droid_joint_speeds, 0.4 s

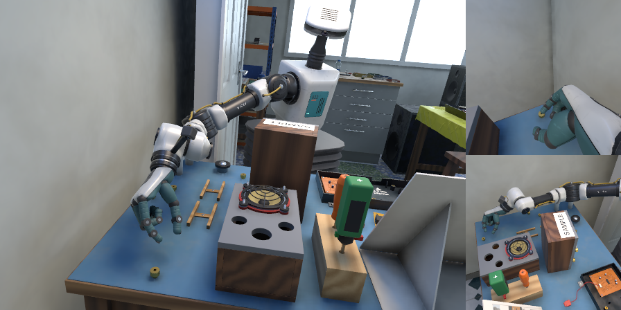R joints 28 68 73 49 -47 73, 561 -708 73, 63 22 -75, 35 -94 2, 16, tips 15 25 124, 15 68 126, 6 44 74, -10 40 66, -21 39 60. Torso joints 187. Base. Camera 1092 -833 456, -84 41 -36, 41 91 7

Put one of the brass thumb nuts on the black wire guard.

[1.02, -0.58, -0.90, -0.75, -0.23, -0.52, 0.83, 0.000, 0.000, 0.000, 0.000, 0.000, 0.000, 0.000, 0.000, 0.000, 0.000, 0.000, 0.000, 0.000, 0.000, 0.000, 0.000, 0.000, 0.000, 0.000]
